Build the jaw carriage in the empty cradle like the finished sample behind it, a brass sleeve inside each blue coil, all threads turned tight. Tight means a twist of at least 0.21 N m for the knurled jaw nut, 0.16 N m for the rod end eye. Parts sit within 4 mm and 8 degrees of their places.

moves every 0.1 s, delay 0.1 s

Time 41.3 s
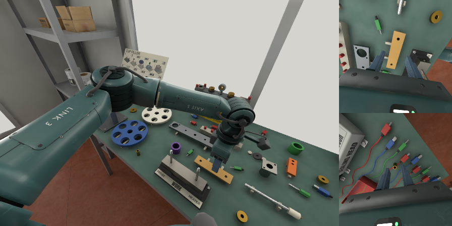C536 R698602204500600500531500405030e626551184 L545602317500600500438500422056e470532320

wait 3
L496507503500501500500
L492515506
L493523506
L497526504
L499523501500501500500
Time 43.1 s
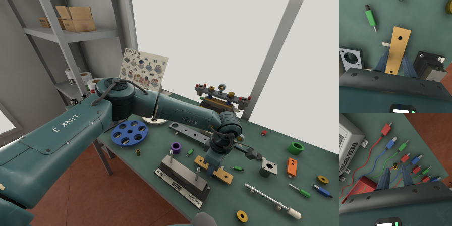C536 R698602204500600500531500405030e626551184 L542615319500600500436500423035e469539321

hold
L500500500
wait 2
L500489500
L500476500
L500463500
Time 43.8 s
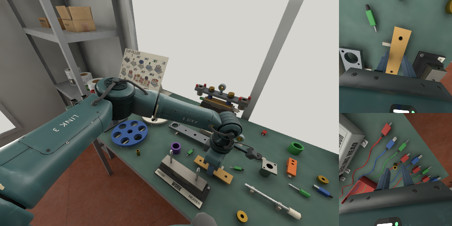C536 R698602204500600500531500405030e626551184 L542612319500600500436500423035e468537321

L500456499e497474499
L497453500e494473499
L492456500500499501500e490476499
L485467499e484481500
L482479499499499500500e482486501
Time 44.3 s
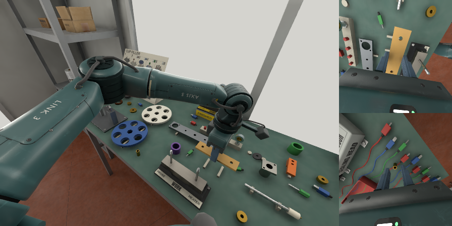C536 R698602204500600500531500405030e626551184 L540590319500600500437500422035e464524321

L487490500499499500500e487492501
L494497500e495499501
hold
L500500500
R500500500
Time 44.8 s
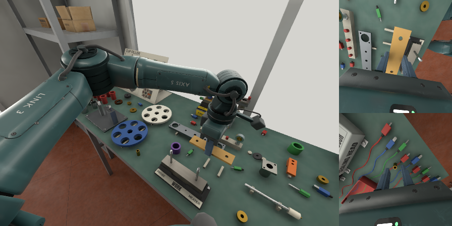C536 R698602204500600500531500405030e626551184 L535586319500600499438499422035e460523321

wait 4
R499501500500506500500 L487500495
R497501500500512500500 L473500491
R495501500500519500500 L463499488
R494502500500524500500 L460499486
R494503500500526501500e496507496 L464500487
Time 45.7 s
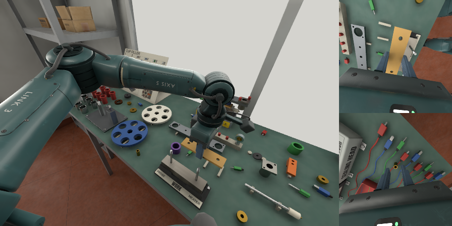C536 R696603204501600500506500400030e624551183 L521586314500600500438500422035e447521322

R494506500500525501500 L471500490499500501500
R496518500500517500500 L483502494
R499529500500508500500 L494504498
R500528500 L500506500
R500520501500501500500 L501506500
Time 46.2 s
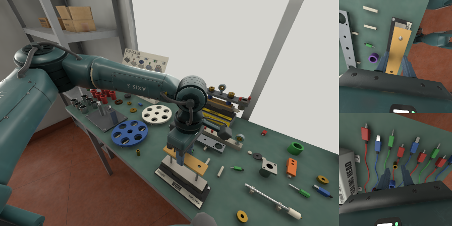C536 R695613204500600500480500402030e623555182 L513587311499600499438499422035e439522322

R500510500 L500504500
hold
hold
R500500500
R500500500500499500470 L500502500
L500511500
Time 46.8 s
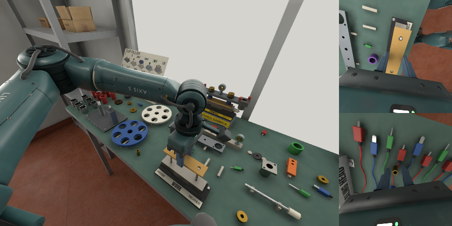C536 R695615204500600500480500402029e623556182 L513589311499600499438499422035e439523322

R500500500500500500500 L500522500
L500530500
L500531500e506512502
L500525500e503510502
Re500503501 L500516500e502507501
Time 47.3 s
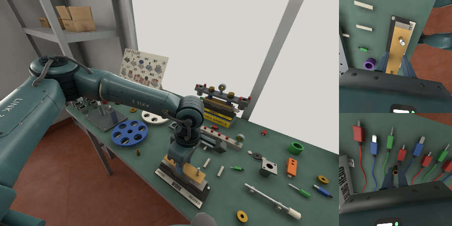C536 R695615204500600500480500402013e623556182 L513602311499600499438498422035e441529324

L500509500
hold
L500501500
hold
L500501500500500500512
hold
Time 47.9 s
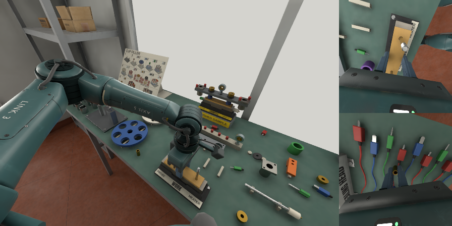C536 R695615204500600500480500402013e623556182 L513604311500600499438499422036e441530324

hold
L500500500
hold
hold
R500486500 L500486500
R499471501 L499471501
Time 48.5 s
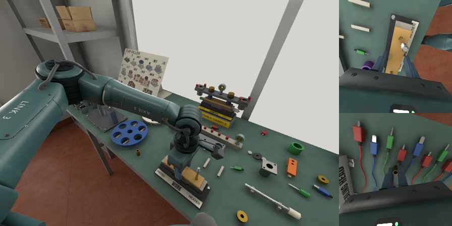C536 R695613204500600500480500402013e623556182 L513602311499600499438499422047e441529323

R495459505500499500500 L496457502500498500500
R488456511500498500500e498494494 L491454505500494500483
R477464523500495500500 L477465515500484500500
R467477532500494500500e492496487 L463481524500475500500
R461485538500493501500e494489488 L455497529500470500500
